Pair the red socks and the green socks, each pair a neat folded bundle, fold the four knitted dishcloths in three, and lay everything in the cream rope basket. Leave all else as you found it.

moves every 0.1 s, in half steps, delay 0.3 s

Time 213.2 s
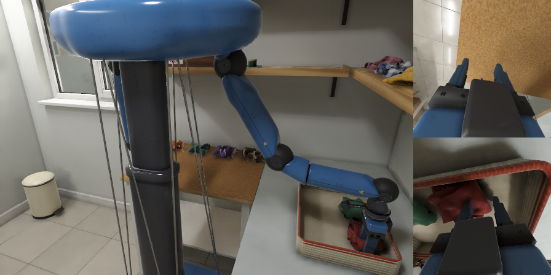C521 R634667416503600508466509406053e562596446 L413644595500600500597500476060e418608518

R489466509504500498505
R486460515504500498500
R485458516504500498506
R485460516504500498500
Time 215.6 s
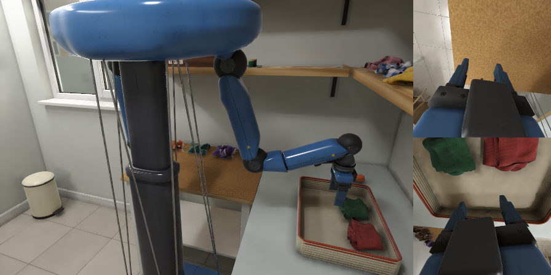C521 R621641453503599515479516403076e545605461 L421644597499600501592501461060e419607520

R493496571500478500500 L546496510500526500500
R491496571499480501500 L544496512501528499500
R488498571499478501496 L544496512503528500497
R486500573499472499500 L543498510501526501500
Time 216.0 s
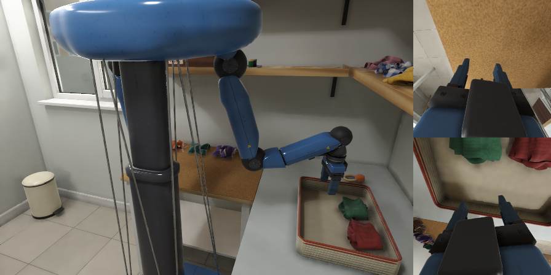C521 R620640469501599515496515401072e544606465 L432643600498600501582502442057e421607523

R482500574497466497500 L543498510500526500496
R477500577497464497500 L543498510500526500500
R472498579497464497496 L544498509501528501500
R468498580497464497500 L541498509501528501500
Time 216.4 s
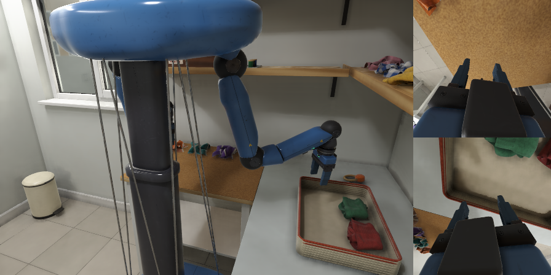C521 R618640485498599512515513402068e543606469 L442642602498600502568503426053e424606526

R465500580497464497500 L541498509500526500500
R461502582499464499500 L540498507501526499500
R458502582499464499496 L540498507503526500497
R457502580497466497500 L538498506501526501500
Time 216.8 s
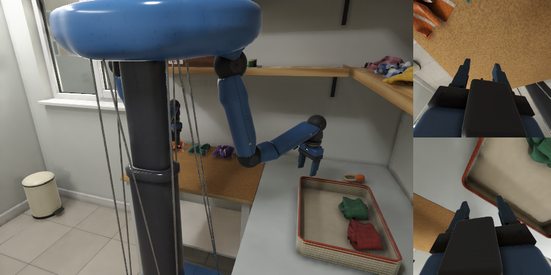C521 R611640503498600509542509410064e541606473 L451642604498600503551504414053e427605529

R455502579497466497500 L537498508501526501500
R455500579497464497500 L537500508500522500500
R455500576497464497497 L537500508500516500500
R458500573499464499500 L537500505500514500500
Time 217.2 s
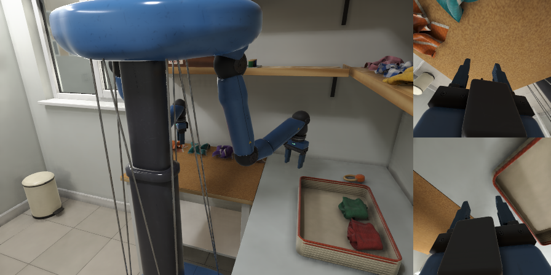C521 R602640521498600505565505424060e538606478 L460642606498600505532505405053e430604532

R459500569499464499500 L537500505500514500497
R462502563497464497500 L537500505499512499500
R465502560497464497496 L536500506499512499500
R466502556499464499500 L536500506500514500500
